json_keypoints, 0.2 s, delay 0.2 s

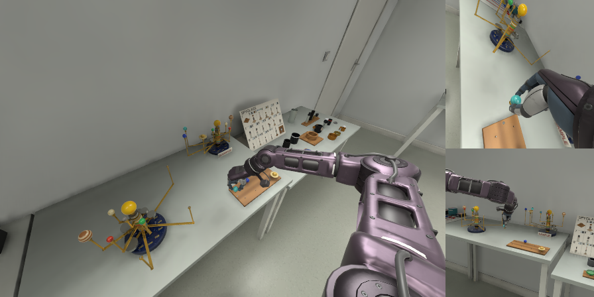R 455 -222 133, 1 0 -100, 52 85 1, 10, tips 12 23 105, 13 52 106, 6 37 55, -8 34 50, -18 33 45. Base. Camera 130 -36 638, 72 -29 -63, -38 -93 0
{"arm": {"points": [453.9, -222.4, 253.2, 447.4, -234.5, 133.0, 462.8, -209.1, 133.3], "thumb": [12.4, 22.6, 104.9], "index": [13.4, 52.4, 105.9], "middle": [5.6, 37.1, 55.2], "ring": [-8.2, 33.6, 50.2], "little": [-18.1, 33.2, 45.3]}, "base": [0.0, 0.0, 0.000]}

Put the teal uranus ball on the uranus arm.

{"arm": {"points": [435.6, -132.6, 299.3, 433.1, -137.5, 179.0, 443.5, -120.4, 179.7], "thumb": [13.5, 32.4, 102.7], "index": [14.4, 43.5, 103.9], "middle": [5.5, 37.1, 55.0], "ring": [-8.2, 34.6, 49.3], "little": [-18.1, 34.3, 44.4]}}
